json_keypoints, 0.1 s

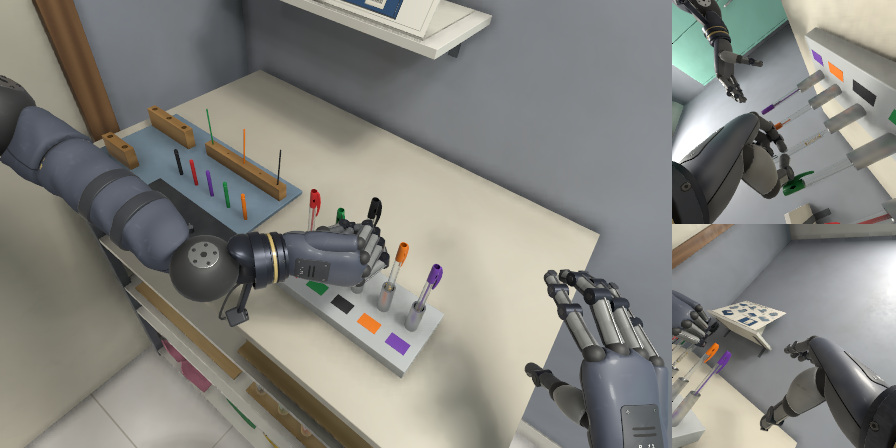R 541 -253 180, 67 60 -43, 32 29 90, 96, tips 15 -12 123, 21 106 124, 4 106 125, -13 107 122, -28 104 102. L 553 -19 153, 99 7 -10, -7 100 0, 0, tips 18 -36 106, 19 -54 108, 7 -44 64, -10 -42 57, -22 -42 52. Base. Camera 214 -183 553, 58 38 -72, 61 -79 8
{"right": {"points": [460.4, -325.8, 231.5, 522.6, -270.0, 127.8, 559.6, -236.8, 232.6], "thumb": [15.0, -12.1, 123.1], "index": [21.1, 105.7, 124.2], "middle": [4.0, 106.4, 125.3], "ring": [-12.5, 106.7, 121.6], "little": [-28.2, 104.4, 102.2]}, "left": {"points": [433.8, -26.7, 165.2, 552.2, -8.9, 152.6, 553.5, -28.9, 152.7], "thumb": [17.5, -35.6, 106.3], "index": [18.9, -53.6, 108.4], "middle": [6.7, -44.3, 64.4], "ring": [-10.4, -41.5, 57.3], "little": [-21.8, -41.6, 52.1]}, "base": [0.0, 0.0, 0.000]}

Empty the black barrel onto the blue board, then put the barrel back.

{"right": {"points": [460.4, -326.0, 231.4, 522.6, -270.1, 127.6, 559.6, -237.0, 232.4], "thumb": [14.9, -12.0, 123.1], "index": [21.1, 105.6, 124.3], "middle": [3.9, 106.3, 125.3], "ring": [-12.6, 106.7, 121.6], "little": [-28.2, 104.3, 102.2]}, "left": {"points": [433.9, -26.9, 172.0, 552.3, -8.9, 159.5, 553.7, -29.1, 159.6], "thumb": [18.4, -39.4, 104.5], "index": [19.6, -49.7, 106.4], "middle": [6.7, -44.4, 64.4], "ring": [-10.6, -41.7, 57.2], "little": [-21.4, -41.6, 52.0]}, "base": [-0.2, 0.0, 0.000]}
